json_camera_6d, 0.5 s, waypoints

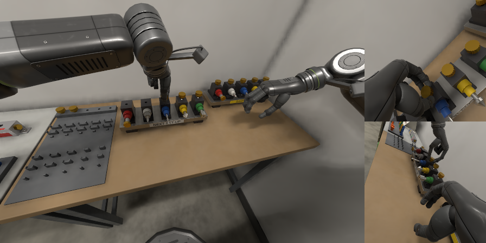R 253 -33 420, -33 70 64, -93 -37 -7, 40, tips 15 19 125, 23 74 125, 6 75 125, -10 40 66, -21 39 60. L -63 -88 430, -7 69 72, 4 72 -69, 17, tips 16 -31 124, 23 -63 125, 6 -63 124, -10 -41 62, -21 -39 56. Base. Head -15 31. Camera 360, 7 -69 -72
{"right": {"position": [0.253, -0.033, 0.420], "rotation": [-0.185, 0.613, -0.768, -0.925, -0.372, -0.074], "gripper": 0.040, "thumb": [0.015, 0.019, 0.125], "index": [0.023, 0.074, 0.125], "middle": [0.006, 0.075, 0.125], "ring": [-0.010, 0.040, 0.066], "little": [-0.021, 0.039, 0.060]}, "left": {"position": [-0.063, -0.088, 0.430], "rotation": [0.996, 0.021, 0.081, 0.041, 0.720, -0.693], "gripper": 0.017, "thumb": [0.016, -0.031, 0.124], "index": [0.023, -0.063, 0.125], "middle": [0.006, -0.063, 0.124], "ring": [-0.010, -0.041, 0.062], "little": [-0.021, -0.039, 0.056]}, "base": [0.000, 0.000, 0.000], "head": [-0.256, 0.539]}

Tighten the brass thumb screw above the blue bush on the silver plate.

{"right": {"position": [0.253, -0.033, 0.421], "rotation": [-0.185, 0.613, -0.768, -0.925, -0.372, -0.074], "gripper": 0.040, "thumb": [0.015, 0.019, 0.125], "index": [0.024, 0.074, 0.125], "middle": [0.006, 0.075, 0.125], "ring": [-0.009, 0.040, 0.066], "little": [-0.021, 0.039, 0.059]}, "left": {"position": [-0.063, -0.088, 0.430], "rotation": [0.579, 0.614, -0.536, -0.813, 0.380, -0.442], "gripper": 0.003, "thumb": [0.015, -0.042, 0.120], "index": [0.023, -0.058, 0.123], "middle": [0.006, -0.058, 0.123], "ring": [-0.010, -0.041, 0.058], "little": [-0.021, -0.040, 0.053]}, "base": [0.000, 0.000, 0.000], "head": [-0.256, 0.539]}
